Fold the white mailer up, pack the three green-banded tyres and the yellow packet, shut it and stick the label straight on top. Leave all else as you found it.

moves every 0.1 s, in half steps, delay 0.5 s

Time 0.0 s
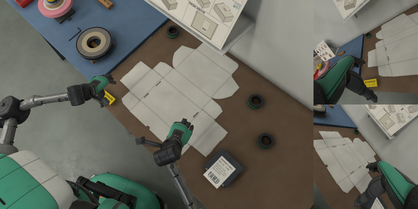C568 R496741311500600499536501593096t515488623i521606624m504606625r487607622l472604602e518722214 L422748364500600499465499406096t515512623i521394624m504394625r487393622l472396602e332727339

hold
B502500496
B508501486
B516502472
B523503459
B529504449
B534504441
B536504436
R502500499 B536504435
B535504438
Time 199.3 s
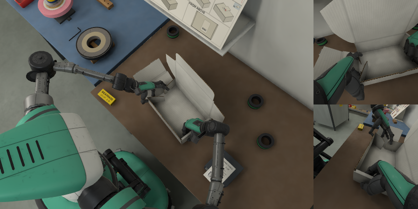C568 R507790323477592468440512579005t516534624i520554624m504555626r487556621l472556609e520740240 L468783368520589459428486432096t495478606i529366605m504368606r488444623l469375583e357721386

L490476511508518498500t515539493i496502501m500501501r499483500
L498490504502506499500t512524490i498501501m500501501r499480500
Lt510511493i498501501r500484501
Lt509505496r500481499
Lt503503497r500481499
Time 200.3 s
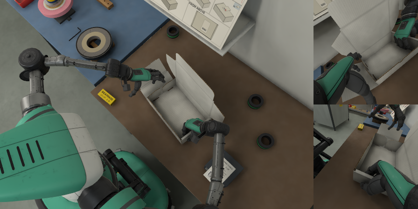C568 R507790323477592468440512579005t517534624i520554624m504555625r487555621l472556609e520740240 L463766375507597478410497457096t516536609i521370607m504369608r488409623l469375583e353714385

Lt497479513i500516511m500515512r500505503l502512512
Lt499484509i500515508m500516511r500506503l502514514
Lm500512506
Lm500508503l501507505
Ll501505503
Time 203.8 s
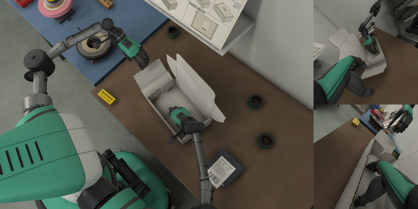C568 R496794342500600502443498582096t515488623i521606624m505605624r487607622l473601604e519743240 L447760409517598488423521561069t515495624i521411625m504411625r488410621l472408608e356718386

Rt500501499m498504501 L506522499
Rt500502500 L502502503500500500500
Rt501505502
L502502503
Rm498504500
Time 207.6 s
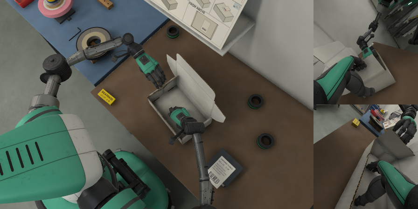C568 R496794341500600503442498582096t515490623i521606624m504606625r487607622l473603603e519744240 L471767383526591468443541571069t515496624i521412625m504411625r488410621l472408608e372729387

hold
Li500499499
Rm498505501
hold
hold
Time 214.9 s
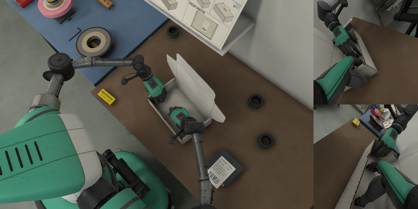C568 R496794341501600502443499582096t515491623i521606624m504606625r487607622l472603603e519743240 L468791376497600504436495577013t516458623i521431625m504428625r488432621l472429609e376727387

Li500499501
Lt500493498l500499500
Rm498508500 Lt501489496i500502500m500501500
L504502500496502498500t502479490i500508498m500504499r500501499l501500500
L504502500492502495500t504469484i499513496m500507498r500502499l500501500
Rm498508499 L504500500491500494500t504470484r500502499l500502500
L507498496491500494500t504471485i499511497m500505499r500503500
Rt500502500 L507498496491502494500i500512496l500502500
L509496495491502494500r500503500l500502500
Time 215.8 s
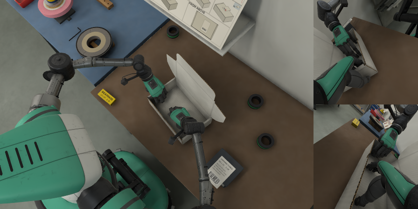C568 R496794341500600503443498582096t515491623i521606624m504606626r487607622l472603603e519743240 L468791376497600504437495577014t516459624i521432625m504428625r488431622l472428609e376727387

Rm498509500 L509496495r500503499
Lr500502500
Lr500501500l500499500
hold
Lr500500499
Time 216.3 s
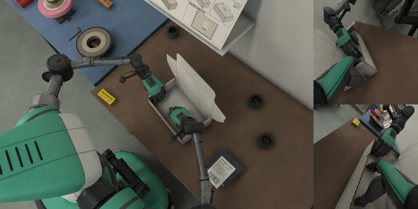C568 R496794341500600502443498582096t516490622i521606624m504606625r487607622l472603603e519743240 L467792377502600498437503578004t516454623i520436624m504434623r487433621l473431609e374729387

Ll500501500
Rm498509500 Lr500501500
Li500510497r501503500
L510496494497500502500t503475487i500509498m500501500l500499500
L510494494492500514500t502480490i500506498m500499500r500501500
L511490495488500526500t501483492i500504499r500499500e549488500
L513488494485500533500t501485494i500503499m500498500
L513486494486498534500t502487495i500502500m500498501
L511484495486498534500t503488495i499500500m500498501r500501500
L512486497486500534500i500499500
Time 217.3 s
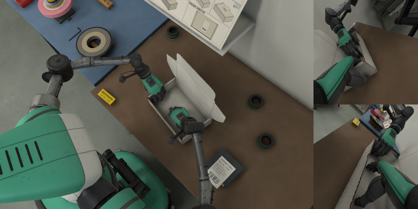C568 R496794341501600502442499582096t516490622i521606624m504606625r487607622l472603603e519743240 L467791377501600496437504577004t516455623i521436624m504434624r488434621l473431609e376729387

L512488497484500535500t504488495m500499500
L511490498485500533500t503488495m500499500r499500500
L510498497488498526500
Rt499501500 L508508498491498520500t503488495m500499500r500499500
L504520500494500513500t503487495i500499500
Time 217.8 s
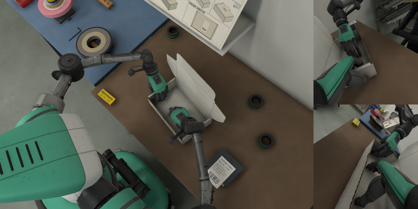C568 R496794341500600502442499582096t516491622i521606624m504606625r487607622l472603603e519743240 L467790376475595484436496576008t514457624i521436624m504432624r488433621l473431609e388728386

Rm498509500 L503532501
L501540502r500501500
Rt501501500 L500546500
Rm499507500 L498544501
Rm500506500 Lr500499500
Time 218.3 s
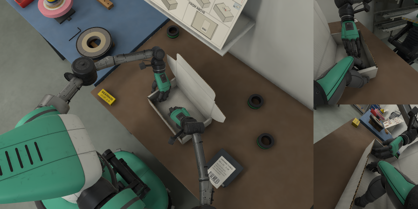C568 R496794341501600502443499582096t515491622i521606624m504607625r487607622l472603603e519743240 L468787376453584474437489577012t513460624i521435624m504430624r487433621l473431609e403728381

Rt502500500 L496538500
Rt503500500m501505500 Lt499484495
Lr500501500
Rt503500501m501504501
hold
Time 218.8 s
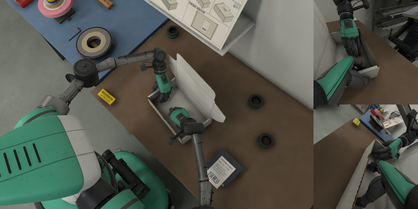C568 R496794341501600502443499582096t514492622i521606624m502609625r487607622l472603603e519743240 L469790376455586478439488578015t517462625i521434624m504430624r487434621l472431609e404729380

Rt503500501m501504501 Lr500499500
Rm501504500
Rt503500500m501504500
Rt504500500m501503500 Lr500501500
hold
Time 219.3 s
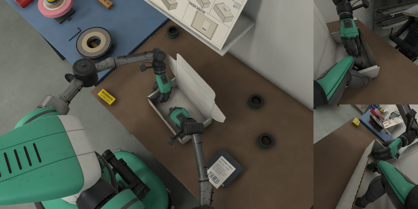C568 R496794341501600503443498582096t514491622i521606624m503608625r487607622l472603603e519743240 L469790376456587478438488578015t517463625i521434624m504430624r487433621l472431609e403729380

hold
Rm501502500 Lr500499500
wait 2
Lr500501500
Rm501501501
Rt504501500
Lr500499500
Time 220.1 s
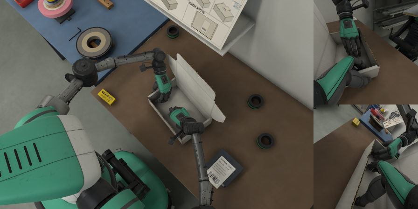C568 R496794341501600502443499582096t515491623i521606624m504608625r487607622l472603603e519743240 L469790376456587478438488578015t517463625i521434624m504430624r487433621l472431609e403729380

Rm501500502
L496528500t499487495i500498500m500499500r500498500l500499500
L497514499t498504499i500490501m500492501r500491501l500491501
Rm501499502 L500496500t498524500i500481502m500484501r500487501l500483501e520496490
Rm501499502 L500476500t499528500i500480501m500483501r500482500l501483500
L501456502494498506500t499528499m500489500r500485499
L500442500502500492500t500515499l501494498
Rt501501500m499499502 L498438501509500480500i500498500l500496499
L498438504512500474500e441466526
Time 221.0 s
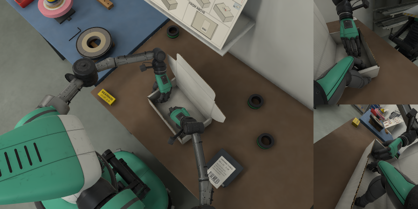C568 R496794341501600502443499582096t516491622i521606624m504608625r487607622l472603603e519744240 L469790375455586478438488578019t516464625i521431624m504428625r487430622l472428610e403729380

Rm499498502 L497444511511496472500e441470522
Rm499498502 L497456523506488475500e442482516
Rt501502500m499498502 L496466535497480480500e448494511
L491476547491474485500e449500508
Rm499498502 L491482555487468487500
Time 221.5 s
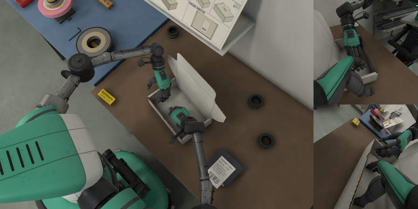C568 R496794342501600502443499582096t517490622i521606624m505608625r487607622l472603603e519743240 L469777375459589478437489577069t515496625i521411626m504411625r487410621l473409609e398723384

L490484557487466487500
Rt500502501m498498502 L490484557487466487500
L489486556487466487500
R500516500 L491486555487466487500
R500488507m499498502 L491486555487466487500
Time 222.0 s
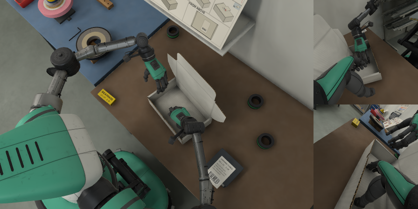C568 R496794342500600502442498582096t517490622i521606624m505607625r487607622l472603603e519743240 L468765382481596478426501567070t515496625i521411626m504411625r487410621l472408608e383719388

R493472527t500499501m499498502 L491484555487466487500
R480476559t499497500m500499500 L488484554487466487500
R470492577t499497500m501501499 L492484552487468487500e472498496
R467498584t499498500 L501488551488472488500
R473506570m501501499 L524496551492478491500
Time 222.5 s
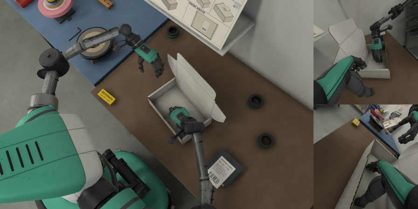C568 R496794341500600502442499582096t516491622i521606624m504607625r487607622l472603603e519744240 L466760396503594465410518540070t515496625i521411626m504411625r487410621l472408608e370720388

R484520540m500501499 L553512549495486496500
R496530516 L574518530499494498500
R501536502 L579514492
R501532497 L561508470
R500530496 L530504480
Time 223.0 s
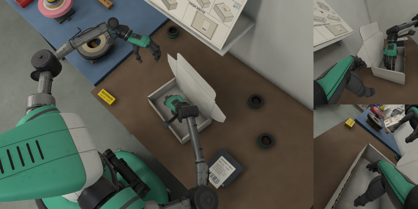C568 R490790357501600498442503582096t516488623i521606624m504606626r487607622l472603603e516743257 L465755410526587459406532509070t515496625i521411626m504411625r487410621l472408608e362721387

hold
Rm499501502
hold
hold
Rt500502501m499503503
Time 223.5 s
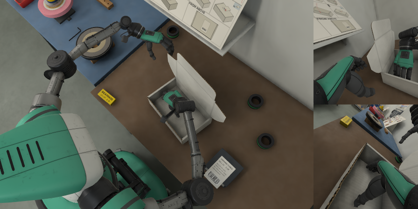C568 R488794363501600501442500582096t515488623i521606624m505606624r487607622l472603603e513745262 L481758414530586459406534502070t515496625i521411626m504411625r487410621l472408608e378724388

L503504505
R501528497m499504503 L504506507
Rt500502501m499504502 Le503494501
Rm499505501
hold
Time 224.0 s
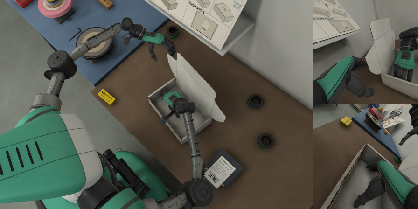C568 R488794363500600502442498582096t515486623i521606624m504605624r487607622l472603603e513746261 L482758413530586459406534502070t515496625i521411626m504411625r487410621l472408608e378724388

L500504504
Rm498505500 L490502495497500499500
Rm498506500 L477502481
L466504474
L459506471498500501500
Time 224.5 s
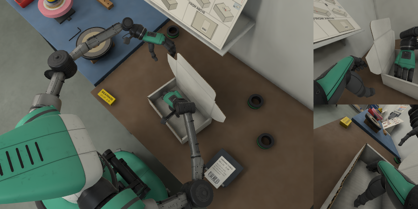C568 R488794363500600503442498582096t515487623i521606624m505605626r487607622l472603603e513746261 L482758413530586459406534502070t515496625i521411626m504411625r487410621l472408608e379723388

Rt500502501 L458510465
Rm498506501 L460514461
R501528497m498506501 L466516453e444492492
L477516446
L496508447i501502500
